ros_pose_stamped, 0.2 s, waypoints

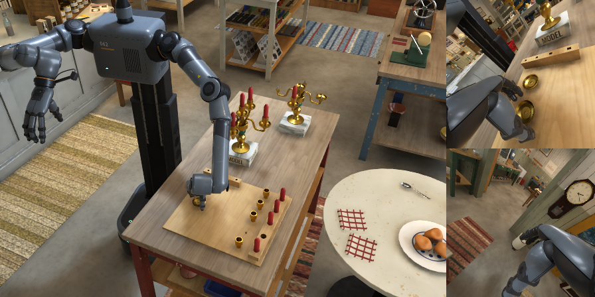R 607 -25 424, 0 0 -100, 100 0 0, 96, tips 17 -13 122, 29 106 123, 6 107 125, -18 107 121. L 431 419 35, -2 -1 -100, 84 55 -3, 70, tips 16 -4 124, 27 -90 125, 6 -90 125, -13 -40 66. Base. Camera 1480 807 1205, -75 -21 -63, -27 96 0
right_pose: {position: {x: 0.6069, y: -0.0250, z: 0.4236}, orientation: {x: 0.707, y: 0.707, z: 0.000, w: 0.000}}
right_gripper: {position: 0.0960}
right_thumb: {thumb_x: 0.0169, thumb_y: -0.0127, thumb_z: 0.1219}
right_index: {index_x: 0.0291, index_y: 0.1060, index_z: 0.1235}
right_middle: {middle_x: 0.0056, middle_y: 0.1070, middle_z: 0.1246}
right_ring: {ring_x: -0.0180, ring_y: 0.1068, ring_z: 0.1211}
left_pose: {position: {x: 0.4312, y: 0.4191, z: 0.0348}, orientation: {x: -0.476, y: -0.879, z: 0.011, w: 0.007}}
left_gripper: {position: 0.0697}
left_thumb: {thumb_x: 0.0163, thumb_y: -0.0035, thumb_z: 0.1237}
left_index: {index_x: 0.0275, index_y: -0.0897, index_z: 0.1246}
left_middle: {middle_x: 0.0056, middle_y: -0.0899, middle_z: 0.1250}
left_ring: {ring_x: -0.0131, ring_y: -0.0403, ring_z: 0.0665}
base: {forward: 0.0000, left: 0.0000, turn_left: 0.000}

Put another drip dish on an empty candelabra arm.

right_pose: {position: {x: 0.6072, y: -0.0253, z: 0.4234}, orientation: {x: 0.707, y: 0.707, z: 0.000, w: 0.000}}
right_thumb: {thumb_x: 0.0168, thumb_y: -0.0127, thumb_z: 0.1219}
left_pose: {position: {x: 0.4307, y: 0.4190, z: 0.0279}, orientation: {x: -0.476, y: -0.880, z: 0.011, w: 0.008}}
left_gripper: {position: 0.0699}
left_thumb: {thumb_x: 0.0163, thumb_y: -0.0031, thumb_z: 0.1237}
left_index: {index_x: 0.0272, index_y: -0.0891, index_z: 0.1246}
left_middle: {middle_x: 0.0056, middle_y: -0.0894, middle_z: 0.1251}
left_ring: {ring_x: -0.0131, ring_y: -0.0403, ring_z: 0.0666}
